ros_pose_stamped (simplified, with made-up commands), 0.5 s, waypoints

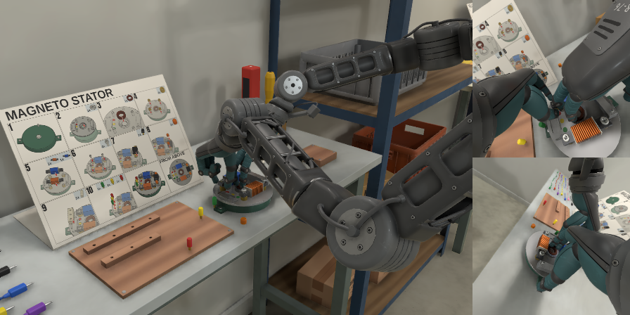R 602 104 47, 0 1 -100, 21 98 1, 88, tips 15 -4 125, 24 97 125, 4 101 125, -10 40 66. L 647 181 50, -1 -14 -99, -100 4 0, 12, tips 14 -28 125, 15 -65 125, 7 -44 73, -10 -40 66. Base. Camera 19 872 529, 59 -70 -41, -76 -65 1
right_pose: {position: {x: 0.6020, y: 0.1036, z: 0.0472}, orientation: {x: 0.107, y: 0.994, z: 0.003, w: 0.001}}
right_gripper: {position: 0.0879}
right_thumb: {thumb_x: 0.0151, thumb_y: -0.0038, thumb_z: 0.1246}
right_index: {index_x: 0.0238, index_y: 0.0972, index_z: 0.1252}
right_middle: {middle_x: 0.0035, middle_y: 0.1010, middle_z: 0.1250}
right_ring: {ring_x: -0.0100, ring_y: 0.0403, ring_z: 0.0656}
left_pose: {position: {x: 0.6471, y: 0.1815, z: 0.0500}, orientation: {x: 0.692, y: -0.718, z: 0.049, w: 0.050}}
left_gripper: {position: 0.0118}
left_thumb: {thumb_x: 0.0145, thumb_y: -0.0276, thumb_z: 0.1246}
left_index: {index_x: 0.0151, index_y: -0.0652, index_z: 0.1252}
left_middle: {middle_x: 0.0066, middle_y: -0.0437, middle_z: 0.0732}
left_ring: {ring_x: -0.0100, ring_y: -0.0399, ring_z: 0.0655}
base: {forward: 0.0000, left: 0.0000, turn_left: 0.000}

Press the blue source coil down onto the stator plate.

right_pose: {position: {x: 0.6015, y: 0.1027, z: 0.0461}, orientation: {x: 0.107, y: 0.994, z: 0.001, w: 0.000}}
right_gripper: {position: 0.0842}
right_thumb: {thumb_x: 0.0152, thumb_y: -0.0040, thumb_z: 0.1244}
right_index: {index_x: 0.0241, index_y: 0.0972, index_z: 0.1253}
right_middle: {middle_x: 0.0074, middle_y: 0.0933, middle_z: 0.1254}
right_ring: {ring_x: -0.0100, ring_y: 0.0403, ring_z: 0.0659}
left_pose: {position: {x: 0.6475, y: 0.1807, z: 0.0484}, orientation: {x: 0.692, y: -0.718, z: 0.048, w: 0.051}}
left_gripper: {position: 0.0120}
left_thumb: {thumb_x: 0.0146, thumb_y: -0.0277, thumb_z: 0.1247}
left_index: {index_x: 0.0146, index_y: -0.0648, index_z: 0.1256}
left_middle: {middle_x: 0.0065, middle_y: -0.0435, middle_z: 0.0735}
left_ring: {ring_x: -0.0100, ring_y: -0.0398, ring_z: 0.0650}
base: {forward: 0.0000, left: -0.0001, turn_left: 0.000}
